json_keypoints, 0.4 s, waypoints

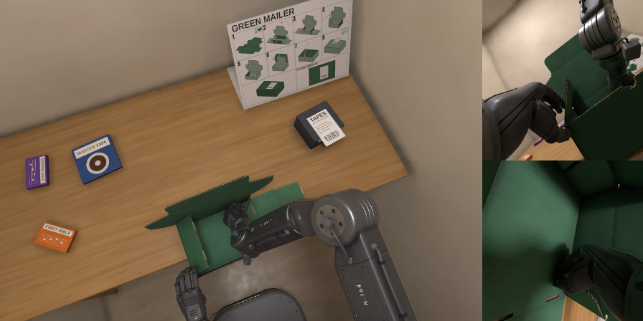R 506 -84 814, 21 -53 -82, 65 70 -29, 0, tips 11 30 105, 17 40 102, 3 42 104, -11 40 101, -23 42 92. L 388 98 893, 78 -11 -61, -62 0 -79, 33, tips 3 -16 103, 17 -63 105, 3 -60 105, -11 -59 102, -23 -61 92. Base. Camera 354 -28 1788, 32 -11 -94, -35 -94 0
{"right": {"points": [480.2, -20.8, 912.3, 499.0, -91.5, 816.7, 512.1, -77.4, 810.9], "thumb": [11.4, 29.5, 104.9], "index": [16.6, 40.0, 102.1], "middle": [3.4, 42.1, 104.2], "ring": [-10.6, 39.7, 101.1], "little": [-23.2, 42.3, 91.5]}, "left": {"points": [294.4, 111.2, 966.8, 372.1, 97.5, 872.6, 404.5, 97.5, 914.1], "thumb": [3.0, -16.3, 103.3], "index": [16.9, -63.1, 105.0], "middle": [3.2, -59.9, 104.7], "ring": [-10.7, -59.2, 101.7], "little": [-23.1, -61.1, 91.5]}, "base": [0.0, 0.0, 0.000]}

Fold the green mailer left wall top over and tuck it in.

{"right": {"points": [479.6, -18.7, 906.7, 497.8, -89.3, 810.8, 510.8, -75.2, 805.1], "thumb": [14.1, 46.5, 99.3], "index": [17.4, 40.2, 102.9], "middle": [3.9, 41.9, 103.4], "ring": [-10.0, 38.8, 100.9], "little": [-23.4, 42.3, 91.5]}, "left": {"points": [292.8, 117.0, 970.0, 355.1, 98.8, 860.3, 411.3, 103.1, 925.2], "thumb": [12.1, 4.1, 104.6], "index": [17.9, -79.6, 105.2], "middle": [3.2, -79.4, 106.1], "ring": [-10.7, -81.1, 103.0], "little": [-24.2, -83.2, 88.9]}, "base": [0.1, 0.1, 0.000]}
